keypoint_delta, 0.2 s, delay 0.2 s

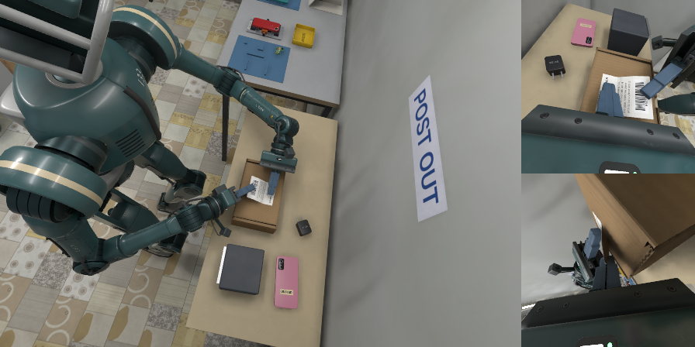R 70 774 327, 79 24 57, -33 94 6, 0. L 139 781 325, -15 57 -81, -98 1 19, 0. Base. Camera 862, 12 89 44, 99 -13 0

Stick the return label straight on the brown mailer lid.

R497499500506487499496514500 L500502500495502501504502499 B500500500
